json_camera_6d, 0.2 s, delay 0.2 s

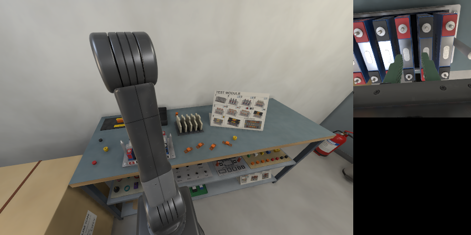R -153 108 731, 0 79 62, 98 -12 16, 32. Base. Head -11 38. Camera 684, 0 -79 -61
{"arm": {"position": [-0.153, 0.108, 0.731], "rotation": [-0.203, -0.604, 0.771, 0.979, -0.125, 0.161], "gripper": 0.032}, "base": [0.000, 0.000, 0.000], "head": [-0.192, 0.662]}

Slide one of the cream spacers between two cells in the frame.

{"arm": {"position": [-0.084, 0.044, 0.782], "rotation": [-0.203, -0.602, 0.772, 0.979, -0.126, 0.160], "gripper": 0.028}, "base": [0.000, 0.000, 0.000], "head": [-0.191, 0.662]}
